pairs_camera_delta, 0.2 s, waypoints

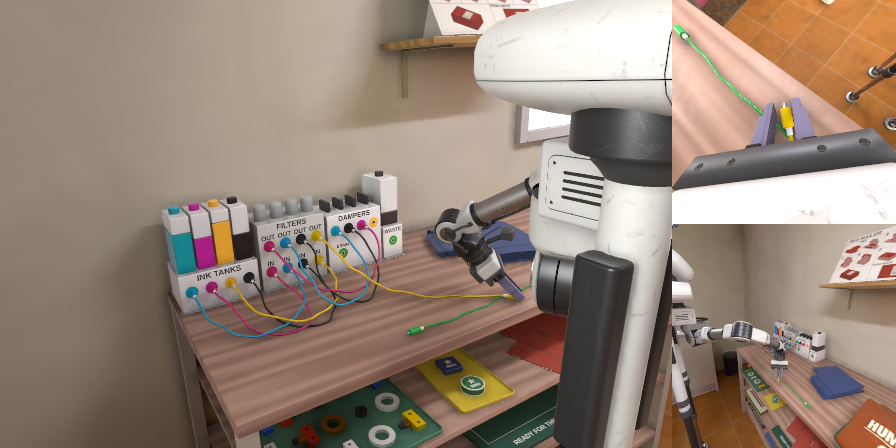R 423 160 1111, 71 70 10, -18 31 -93, 23. Base. Camera 532, -6 -95 -31

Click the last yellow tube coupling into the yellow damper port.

position x=-3 y=+1 z=+0 rotation rx=+0.1 ry=-0.6 rz=+0.3 grip=-23 | base forward=+0 left=+0 turn_left=+0.0
